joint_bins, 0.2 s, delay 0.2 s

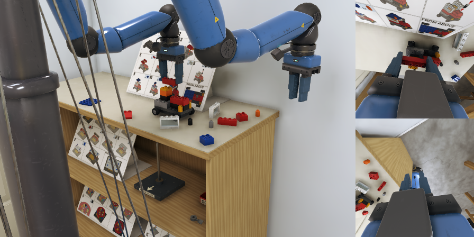R joints 15 19 85 0 -104 0, 534 -338 132, 0 0 -100, -26 -97 0, 24. L joints -13 10 96 0 -106 13, 486 121 122, 0 0 -100, 0 -100 0, 62. Torso joints 781. Base. Camera -445 -738 458, 69 62 -36, 66 -75 -3

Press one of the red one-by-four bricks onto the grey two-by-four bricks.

128 128 128 128 128 128 66 128 127 121 128 135 128 142 128 128 128 128
